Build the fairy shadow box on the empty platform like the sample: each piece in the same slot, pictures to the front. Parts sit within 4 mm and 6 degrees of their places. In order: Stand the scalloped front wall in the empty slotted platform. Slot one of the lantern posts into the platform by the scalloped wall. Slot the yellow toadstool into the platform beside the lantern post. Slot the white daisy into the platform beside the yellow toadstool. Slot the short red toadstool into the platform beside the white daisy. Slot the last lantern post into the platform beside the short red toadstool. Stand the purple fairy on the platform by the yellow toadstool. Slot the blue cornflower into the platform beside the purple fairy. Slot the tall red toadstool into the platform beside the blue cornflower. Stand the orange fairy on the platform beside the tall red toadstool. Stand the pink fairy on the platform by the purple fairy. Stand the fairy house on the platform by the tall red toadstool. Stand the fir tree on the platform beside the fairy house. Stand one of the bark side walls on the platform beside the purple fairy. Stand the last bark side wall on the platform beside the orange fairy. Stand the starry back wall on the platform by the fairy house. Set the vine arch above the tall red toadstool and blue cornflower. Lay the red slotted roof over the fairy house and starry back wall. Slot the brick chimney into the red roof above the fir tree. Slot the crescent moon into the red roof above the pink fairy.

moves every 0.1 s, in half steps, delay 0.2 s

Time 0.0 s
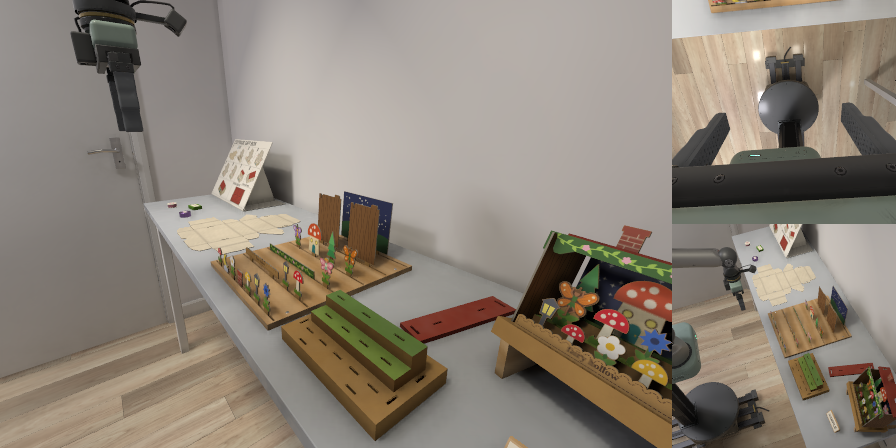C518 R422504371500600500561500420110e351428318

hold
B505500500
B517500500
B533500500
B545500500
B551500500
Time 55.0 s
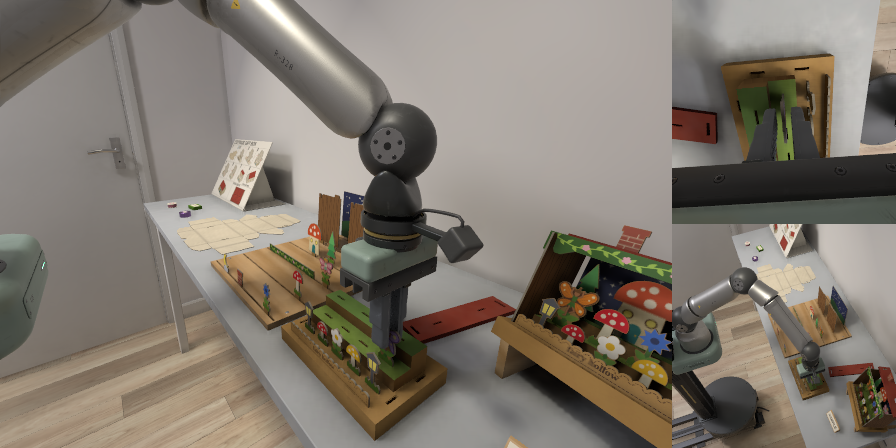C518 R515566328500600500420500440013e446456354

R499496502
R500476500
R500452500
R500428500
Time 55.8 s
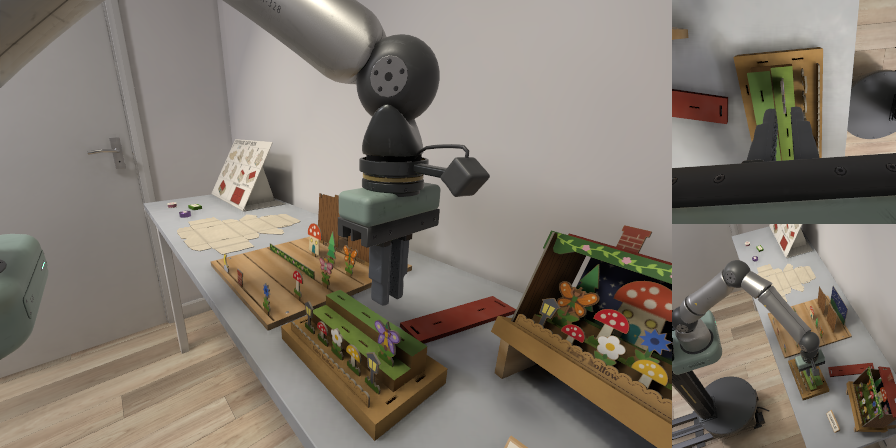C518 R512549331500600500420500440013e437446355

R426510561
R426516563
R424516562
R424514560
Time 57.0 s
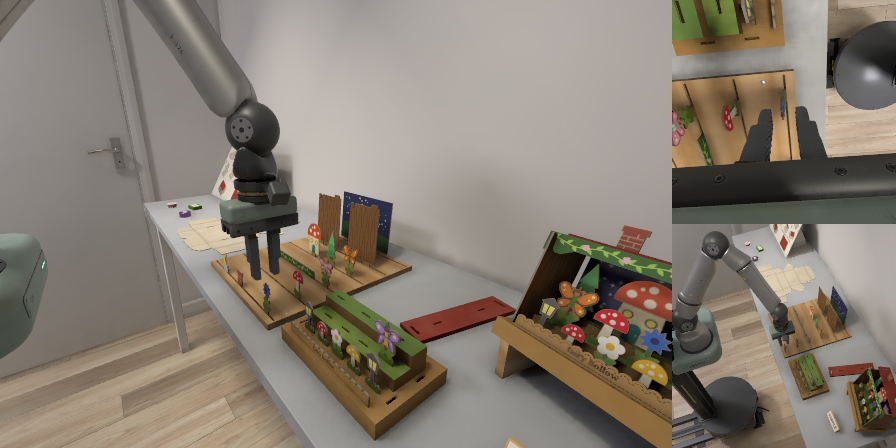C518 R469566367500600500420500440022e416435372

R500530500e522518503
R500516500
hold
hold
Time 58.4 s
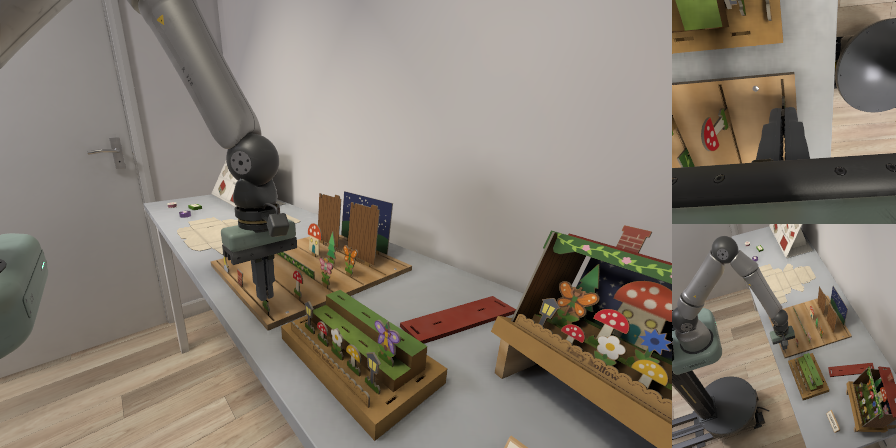C518 R469573367500600500420500440002e419438373

R527428479
R546436466
R563452453
R576470446
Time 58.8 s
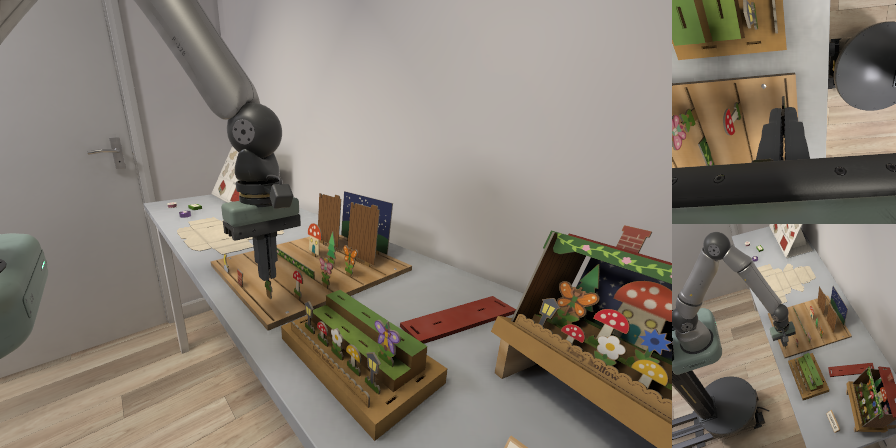C518 R473559364500600500420500440002e414432369

R577484442
R579494443
R579498441
R577506442
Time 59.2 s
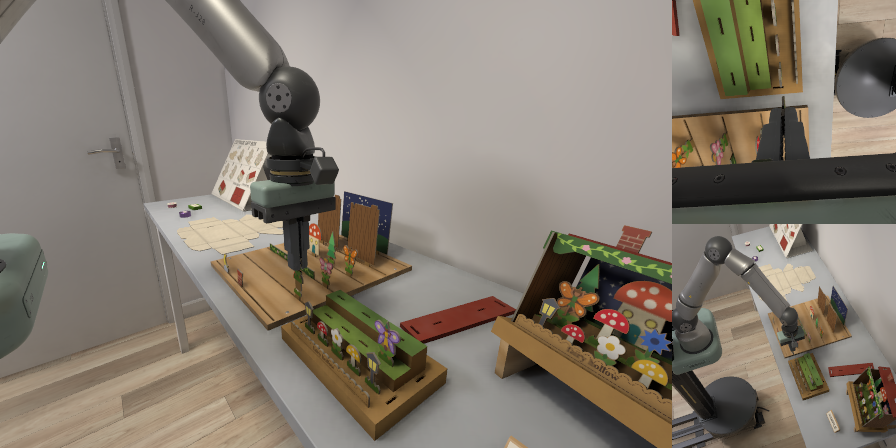C518 R490553351500600500420500440002e424437364

R571516447
R552530462
R532542477
R516538488500500500500
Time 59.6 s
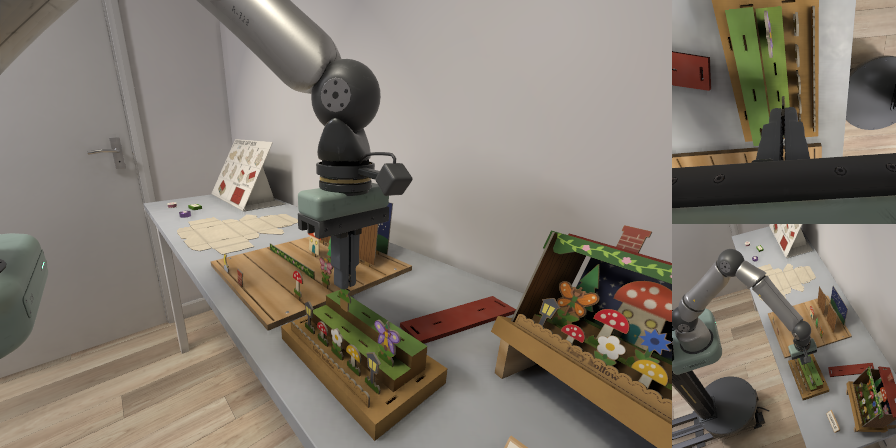C518 R506556339500600500420500440002e436446359

R506528495
R500516500
hold
hold
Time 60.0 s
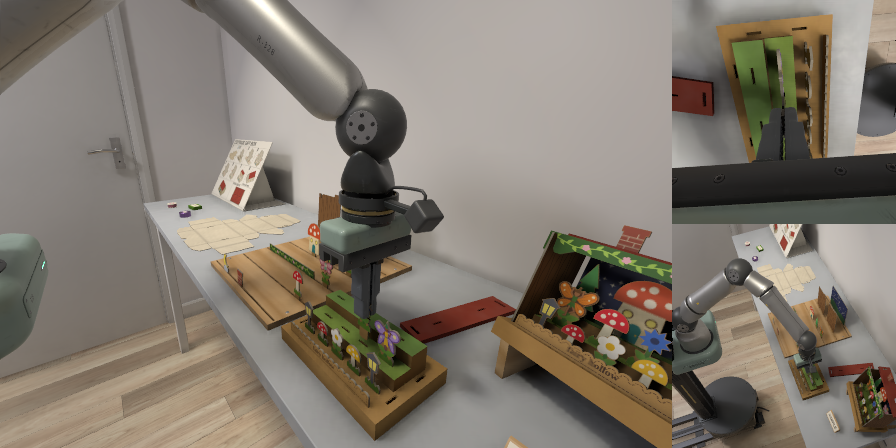C518 R509563337500600500420500440002e440450359

hold
hold
R500502500
R500506500
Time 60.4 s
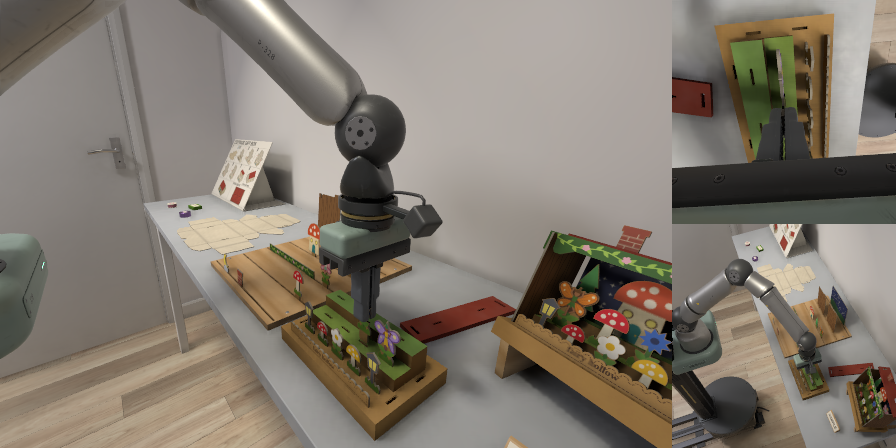C518 R509563337500600500420500440002e440450359

R500510500
R498514499
R498516499
R500516500
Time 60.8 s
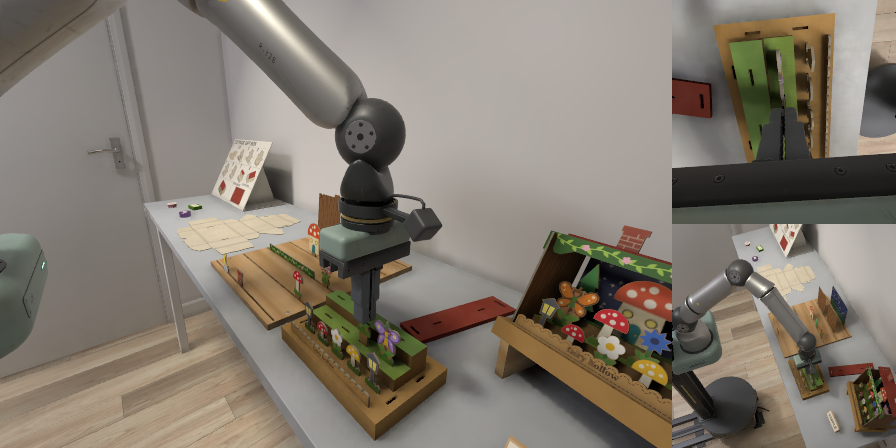C518 R509565337499600500420499440002e441451359

R500512500
R500510500
hold
hold
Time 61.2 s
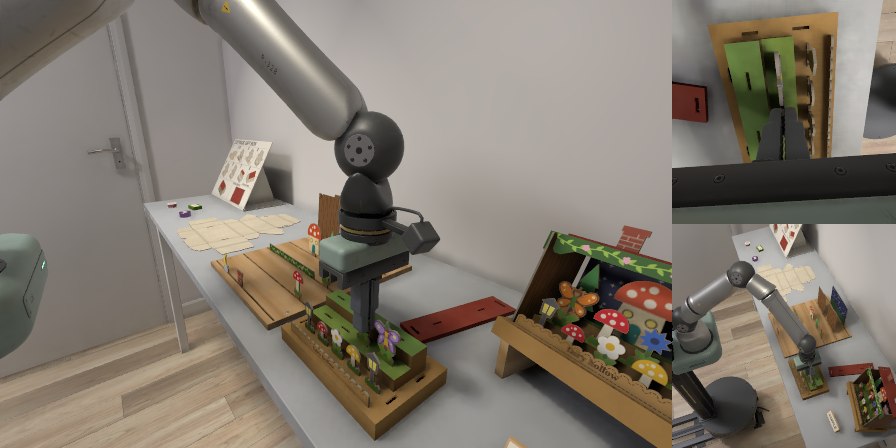C518 R509568337500600500420500440002e442453358

R500502500500500500511
hold
R500500500
R500482500
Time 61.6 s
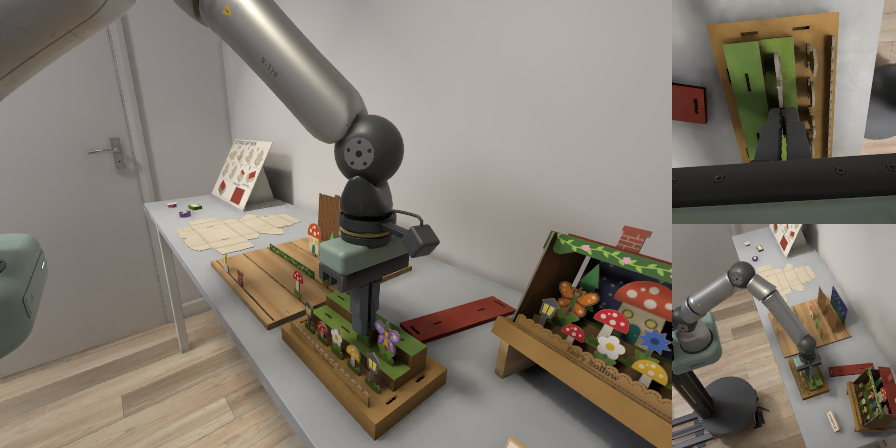C518 R509569337500600500420500440013e442453358

R499460502
R488450519
R472452542500500500509
R457468564e453466536
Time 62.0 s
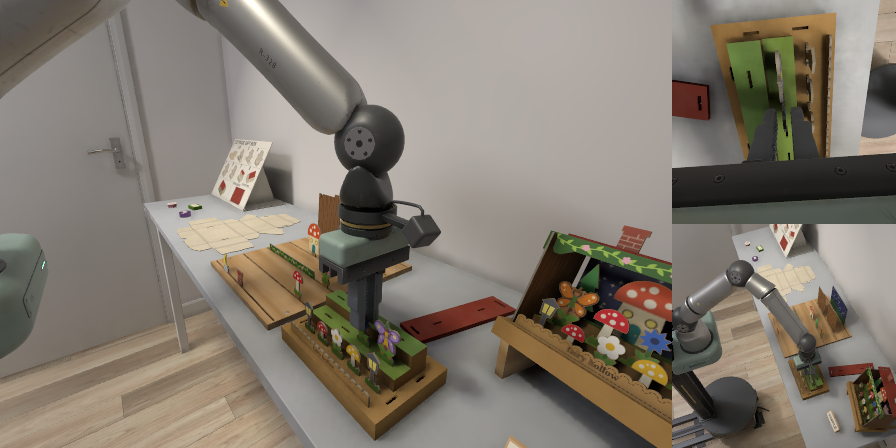C518 R509563338500600500420500440013e439448359

R449490576e453474544
R446504584
R444506583
R444504583
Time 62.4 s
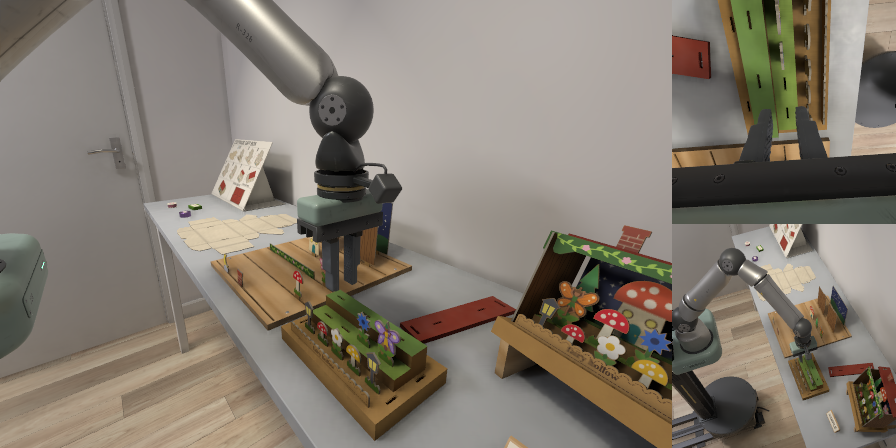C518 R499558352500600500420500440022e428442368

R444506583
R448516578
R454532567
R472548543
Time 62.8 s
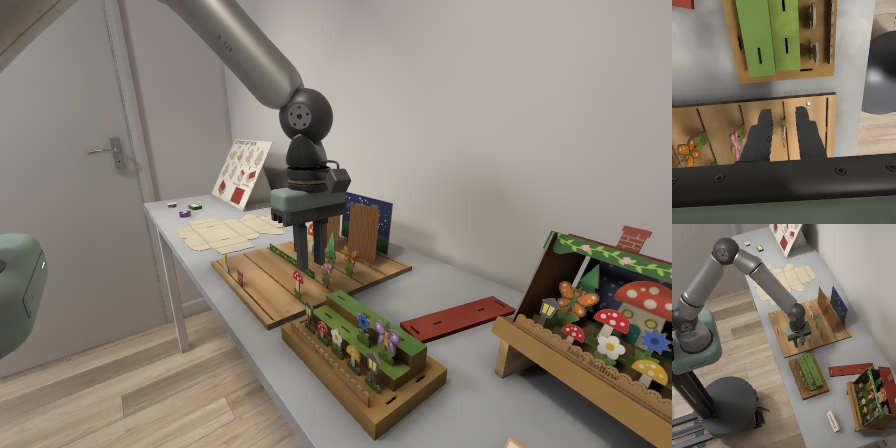C518 R487559371500600500420500440022e419439375

R489558515
R499552502
R500536500
R500520500
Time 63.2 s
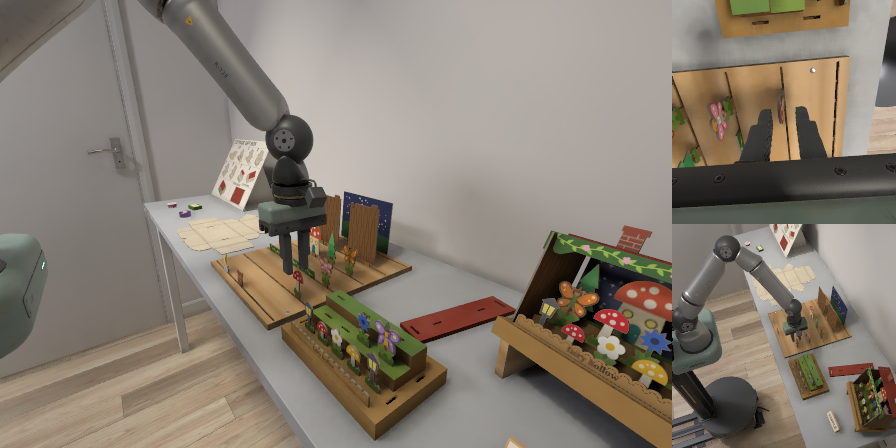C518 R481570378500600500420500440022e422444380

hold
hold
hold
R500500500500500500478
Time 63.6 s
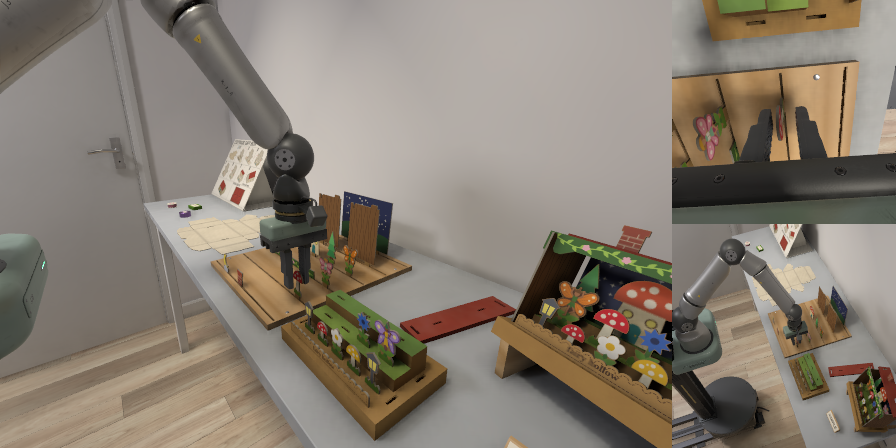C518 R481574379500600500420500440022e424446380

hold
hold
hold
hold
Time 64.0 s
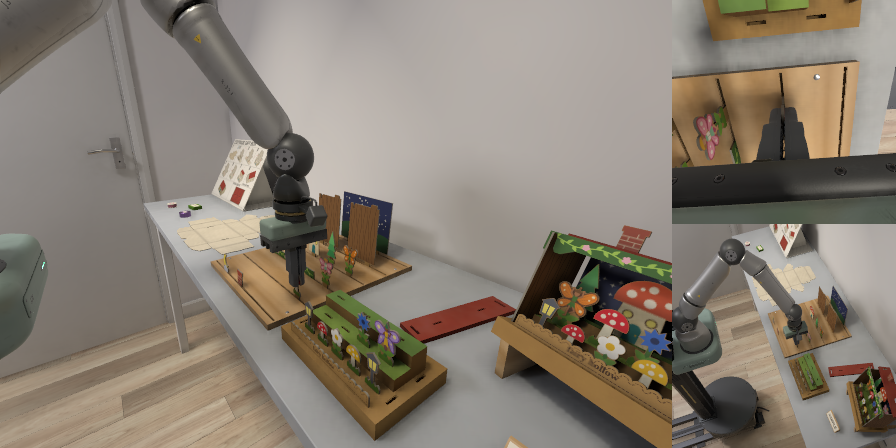C518 R481574379500600500420500440002e424446380

R500486500
R501464498
R514454477
R535460448
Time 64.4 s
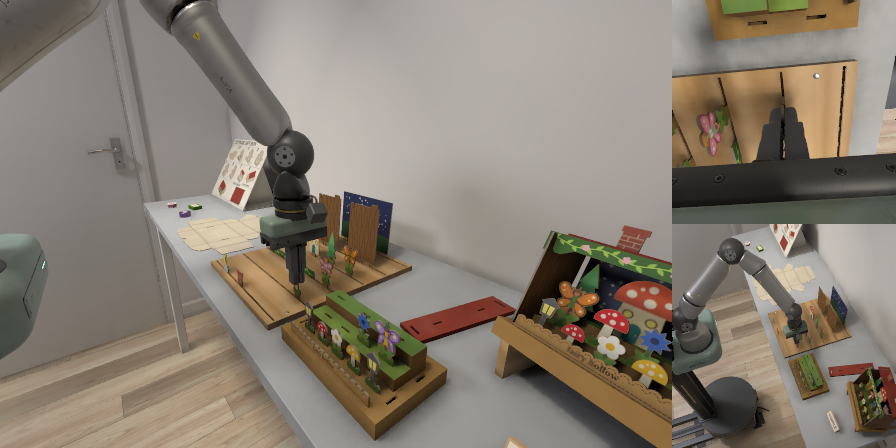C518 R481570379500600500420500440002e422443379

R551468426
R553476418
R554482416
R554484416
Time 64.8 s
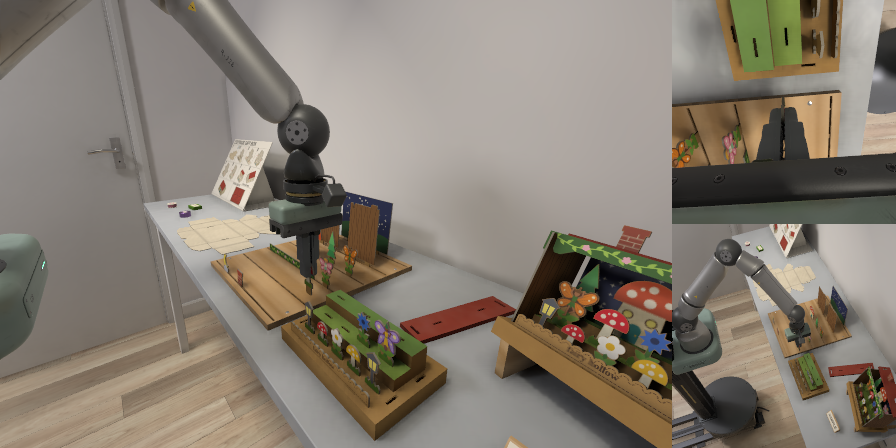C518 R491562364500600500420500440002e426442371

R549488425
R541496437
R527510460
R514520481e517518499
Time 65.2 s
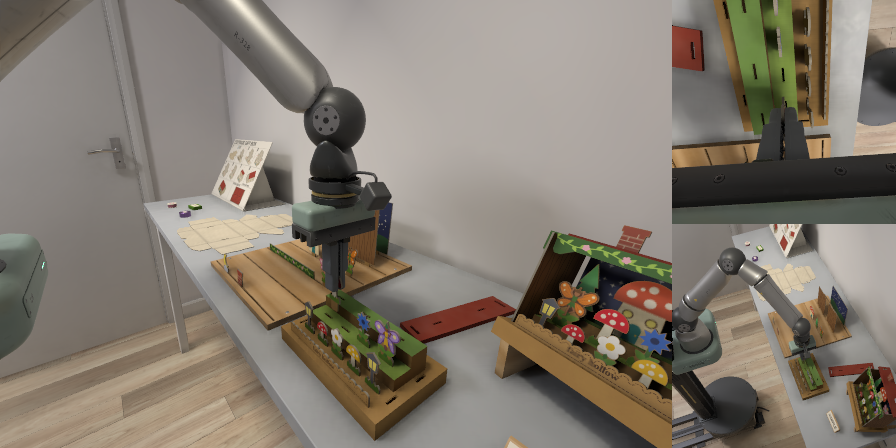C518 R502560347499600500420500440002e433444363

R504516495
R500508500
hold
R500500500
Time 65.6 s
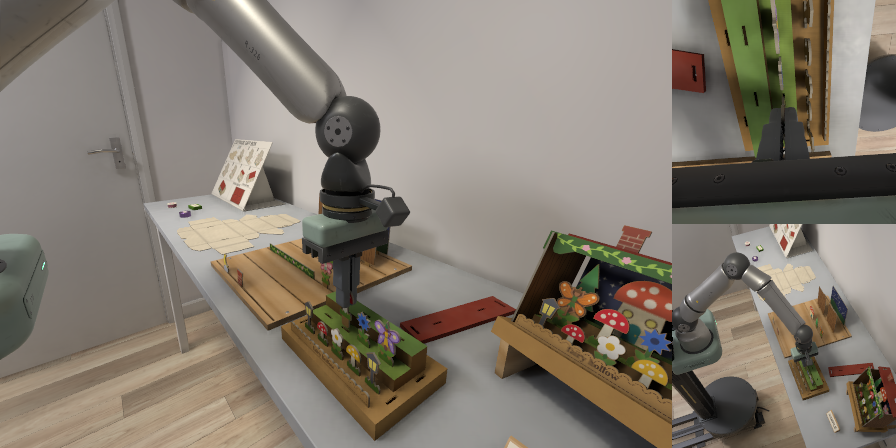C518 R503563345500600500420500440002e436447363

hold
R500502500
R500504500
R500508500
R500512500
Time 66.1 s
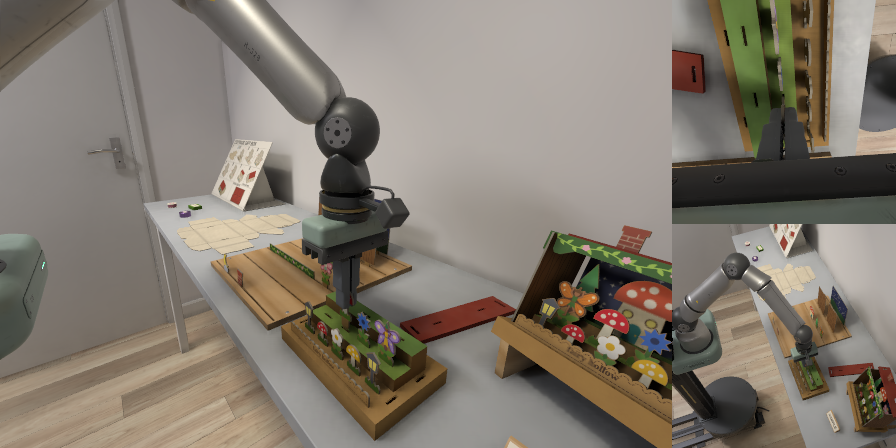C518 R503564345500600500420500440002e436447363

R500516500
R500518500
R500514500
R500510500
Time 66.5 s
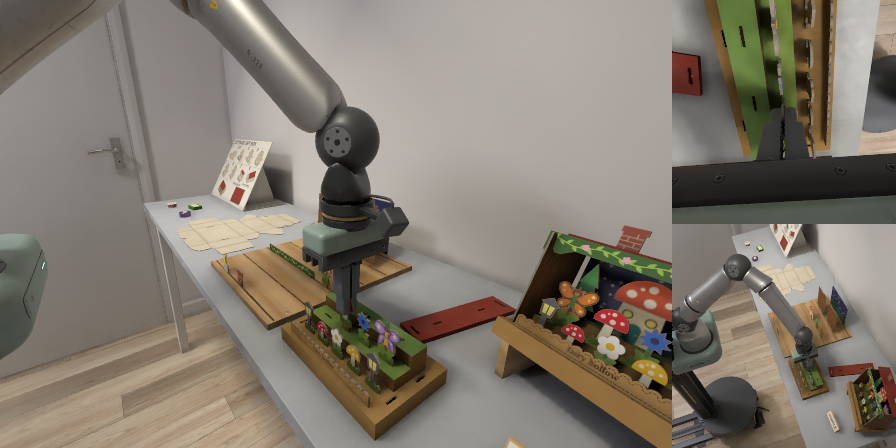C518 R503567345500600500420500440002e438449363

R500506500
hold
hold
hold
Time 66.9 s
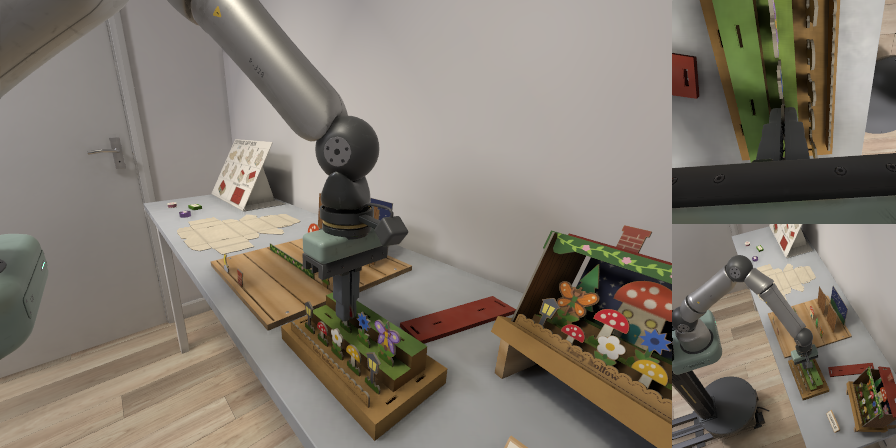C518 R503568345500600500420500440002e438450363

R500500500500500500511
hold
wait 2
R500492500
R500470500
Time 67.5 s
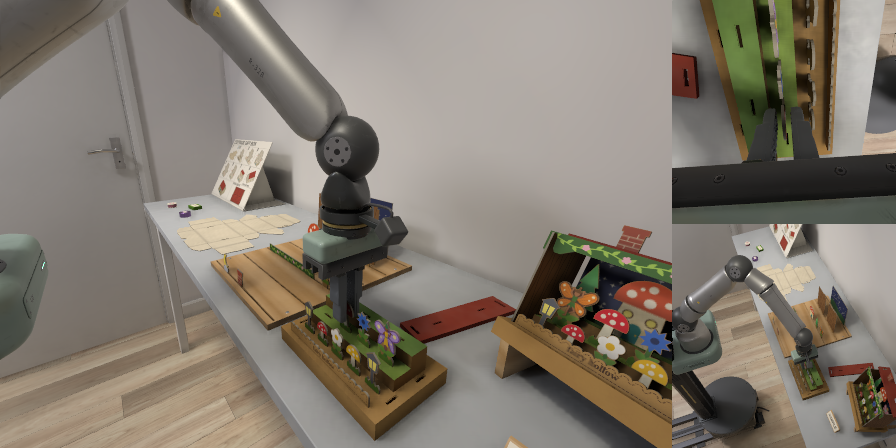C518 R503568345500600500420500440013e438450363

R500444506
R502426521
R503426543500500500509
R505450571
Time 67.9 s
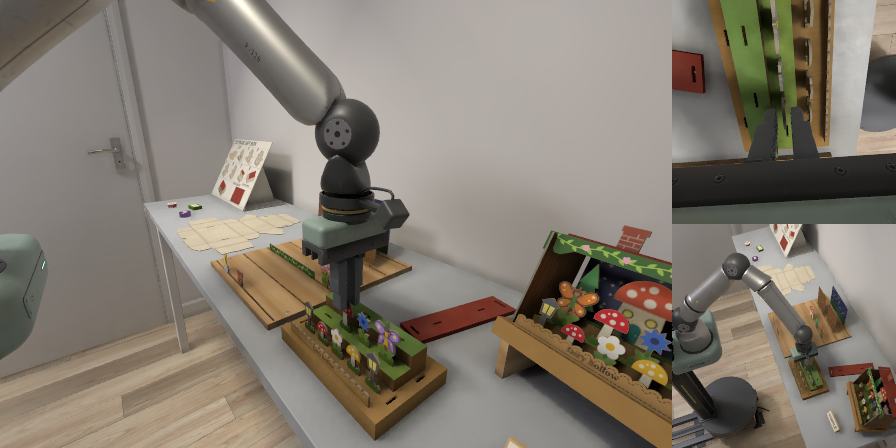C518 R503560346500600500420500440013e433444364

R505476592
R507494599
R506504600
R508508601
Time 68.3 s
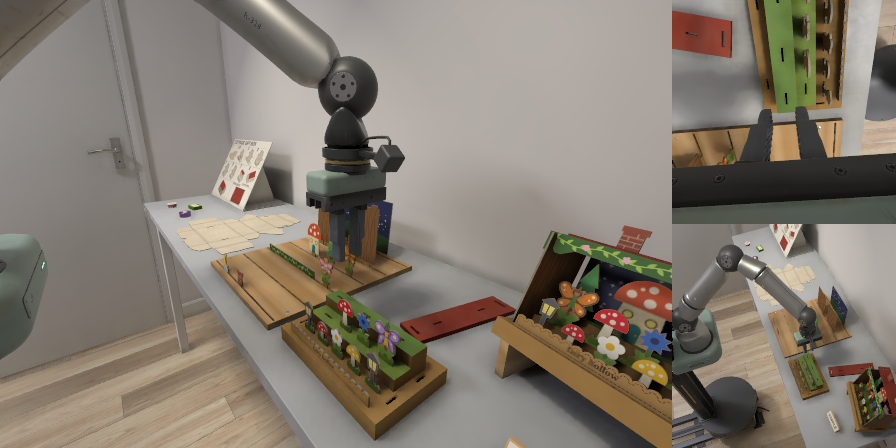C518 R504550363500600500420500440022e428444371

R508510601
R507514599
R506526594
R505546579
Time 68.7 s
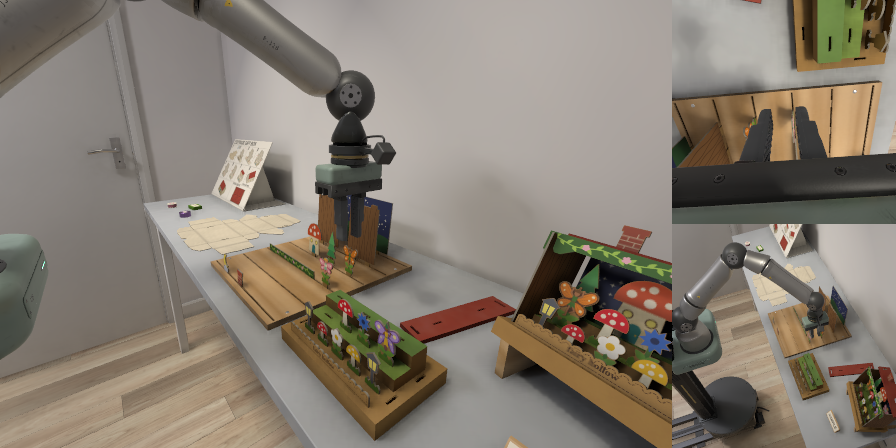C518 R506552385500600500420500440022e428450381

R503562556
R503566530
R501558509
R500544500
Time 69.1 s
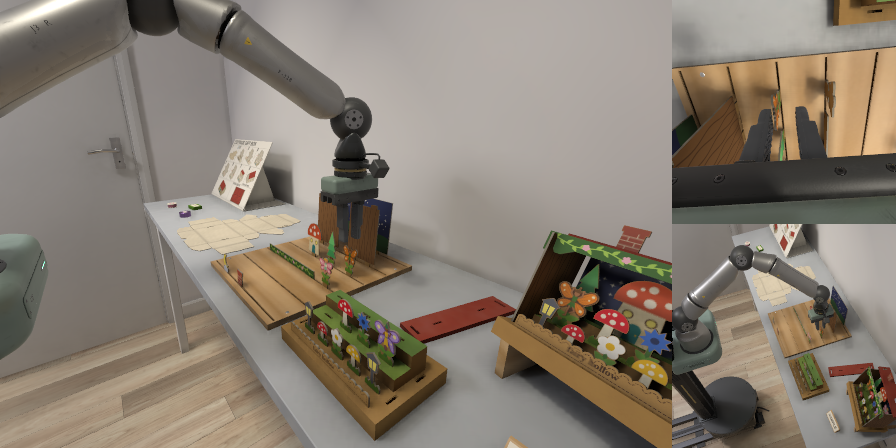C518 R507563400499600500420500440022e431460387

R498528499
R500512500
hold
hold
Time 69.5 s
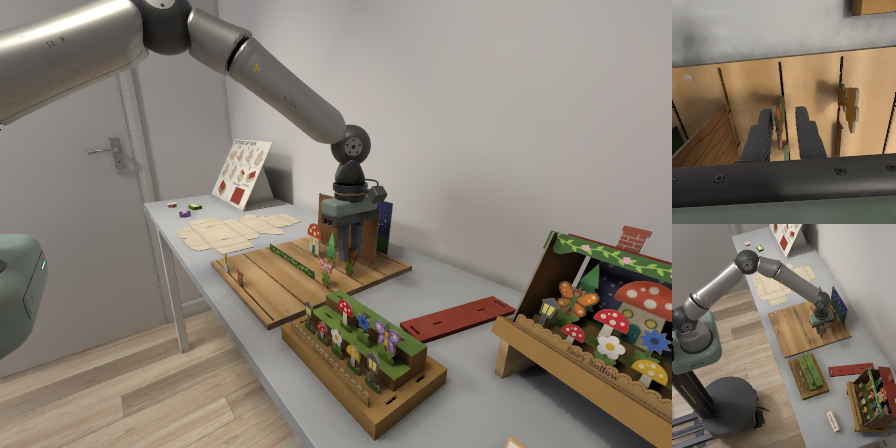C518 R507571401500600500420500440022e433463388

R499498504
R496498505500498500478
hold
R500500500500500500500
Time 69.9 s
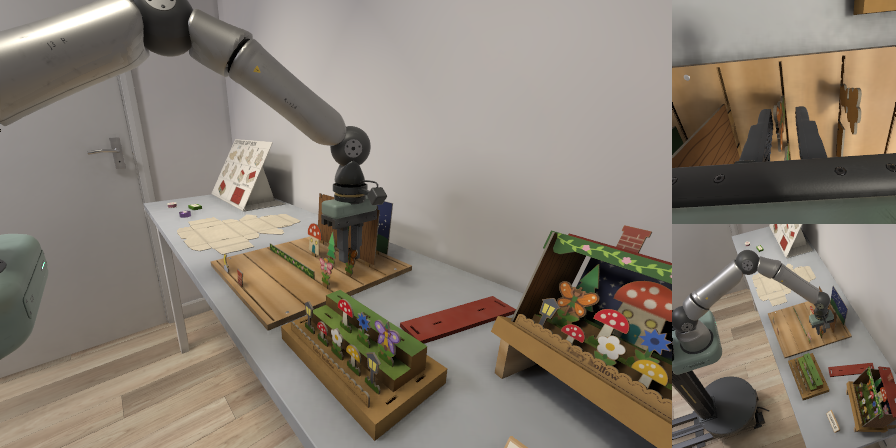C518 R507571401500600500421500439017e432463388

hold
R500498500
R500480500e490492505
R498458493
R494442471
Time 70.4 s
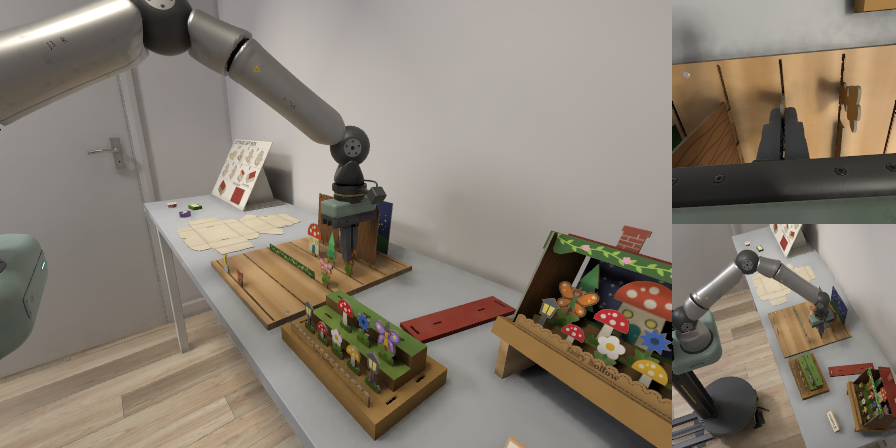C518 R507571401500600500420500439002e431462389

R490438445
R483452421
R479474405
R480488397
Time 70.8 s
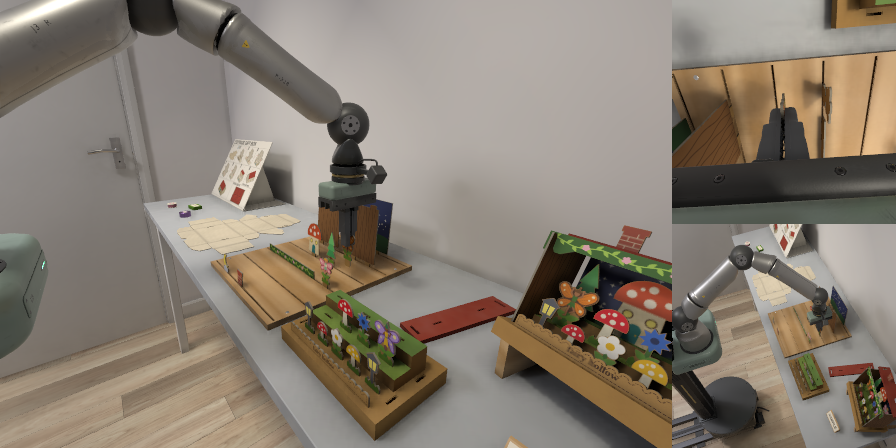C518 R505558393500600501421501439002e427451383

R480492397
R479494399
R480496404
R483506419
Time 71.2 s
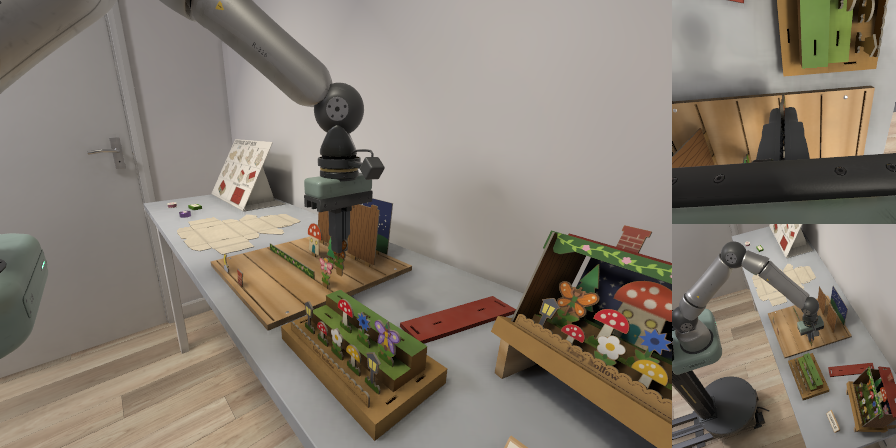C518 R500555370500600501421500439002e427443372

R488518438
R492528464
R498528487
R500516500
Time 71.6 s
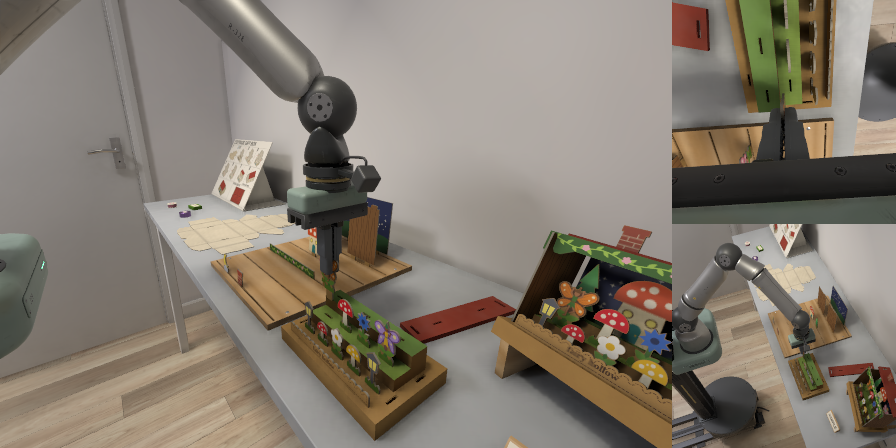C518 R497558354500600500420500439002e429442366

hold
R500500500
hold
hold
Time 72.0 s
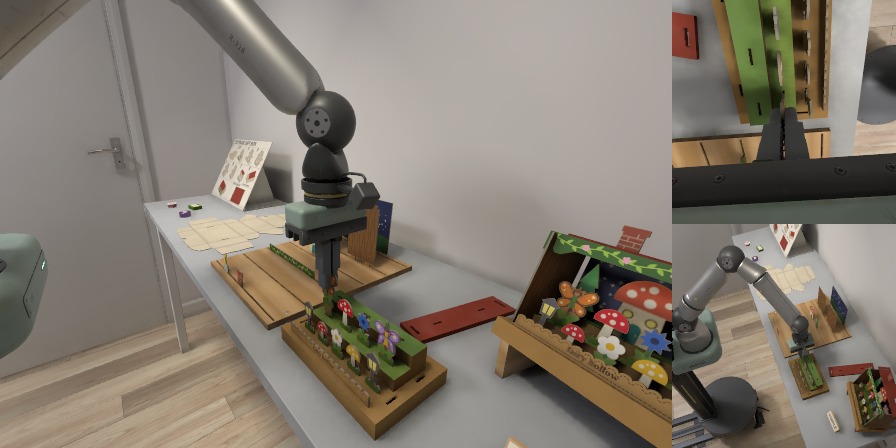C518 R497561353500600500421500439002e430443367

R500502500
R500506500
R500510500500502500500
R500512500
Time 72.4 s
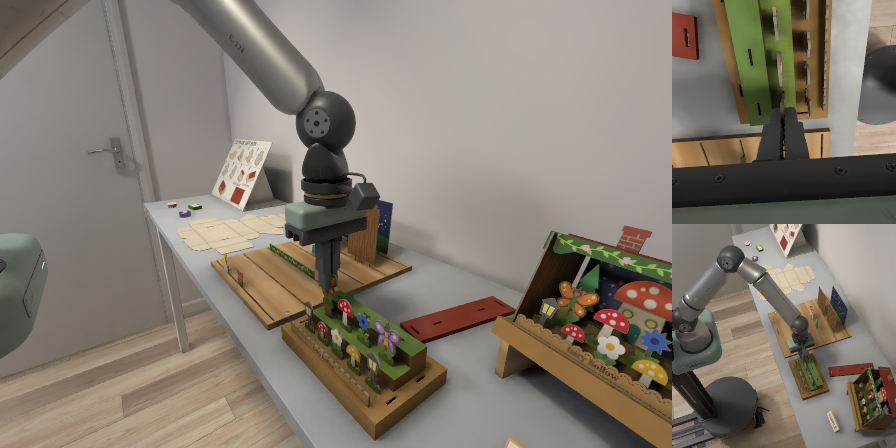C518 R497561353500600500421500439002e430443367

R500516500
R500516500
R500514500
R500510500
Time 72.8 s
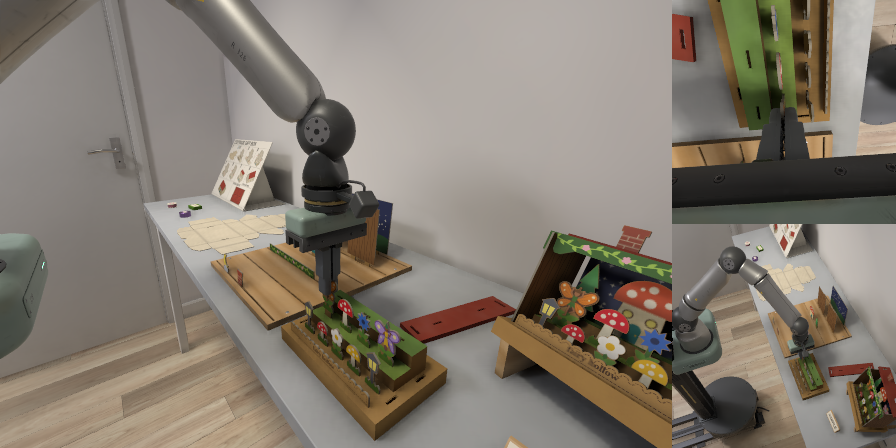C518 R497564353500600500420500440002e432445367

R500506500
hold
hold
hold
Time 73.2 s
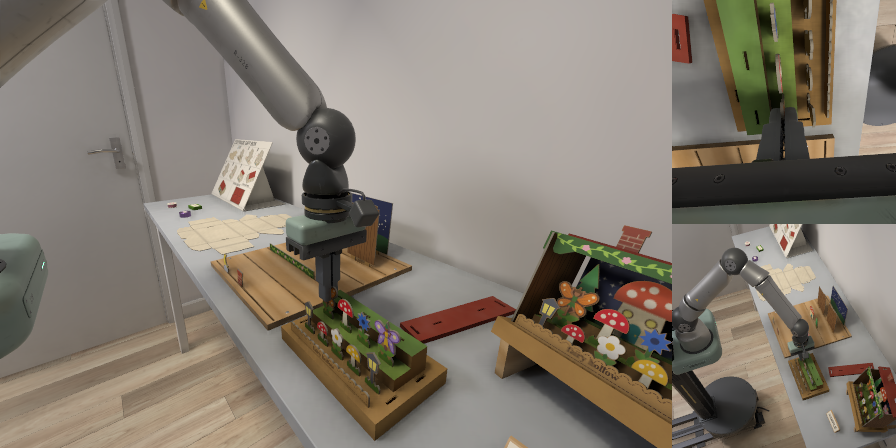C518 R497566353500600500420500440002e432445367

R500502500500500500511
hold
hold
hold
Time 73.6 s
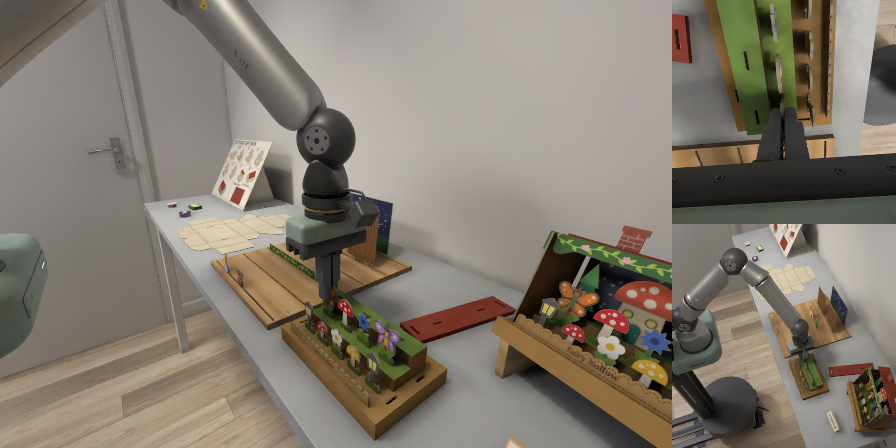C518 R497566353500600500420500440013e432445367

R500494500
R500472500
R501448504
R499428516
